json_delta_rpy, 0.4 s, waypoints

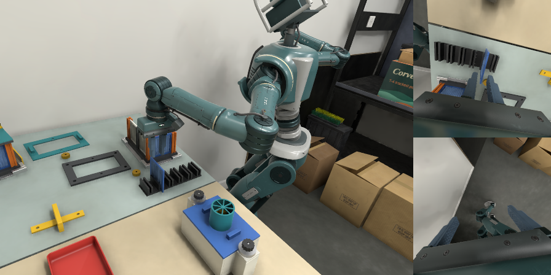R 101 -469 217, 0 0 -100, -98 -18 0, 110. L 288 520 132, 0 0 -100, 50 86 0, 22. Base. Camera -97 1149 613, 29 -82 -49, -91 -39 11

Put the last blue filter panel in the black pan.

{"right": {"position": {"x": 0.1, "y": 0.0, "z": -0.2}}, "left": {"position": {"x": -7.8, "y": 6.6, "z": -8.6}, "rotation": {"roll": 0.1, "pitch": 0.1, "yaw": 0.1}}, "base": {"forward": -0.1, "left": 0.0, "turn_left": 0.0}}
